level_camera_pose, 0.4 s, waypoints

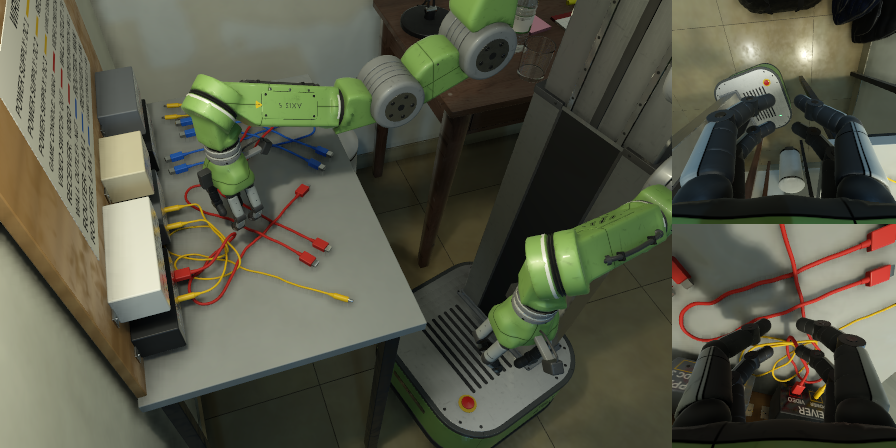R -184 768 646, 0 100 -1, 65 -1 -76, 27, tips 18 -21 147, 18 22 147, -18 21 147, -18 -21 147. L 274 790 371, -1 100 0, -98 0 -20, 20, tips 18 18 147, 18 -18 147, -18 -18 147, -18 18 147. Base. Camera 841, 0 78 63, 100 0 0
R454692412500600499565499424027t500500500i500500500m500500500r500500500 L568698343499600500402500480020t500500500i500500500m500500500r500500500 B500500500

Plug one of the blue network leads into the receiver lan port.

R448696453500600500589500454027i500501500 L568698343499600500402499480020t500499500i500499501r500501500
